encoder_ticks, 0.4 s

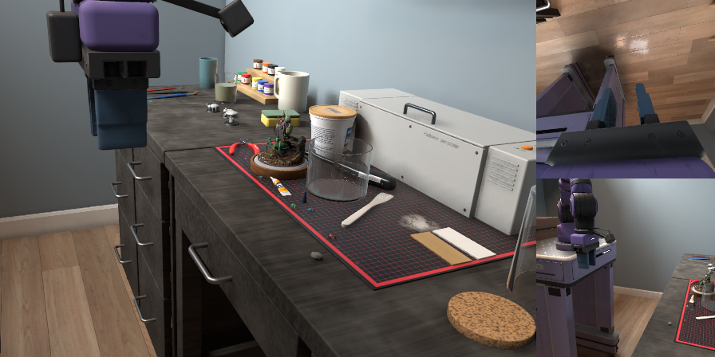R joints 50 31 1 123 -1 27 -49, 552 -450 236, -1 0 -100, 0 -100 0, 32. Camera 482 -889 358, 41 84 -36, 90 -42 5
2620,2399,2056,3443,2035,2353,1495,32

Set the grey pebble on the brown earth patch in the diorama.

2499,2476,2051,3360,2045,2357,1603,32
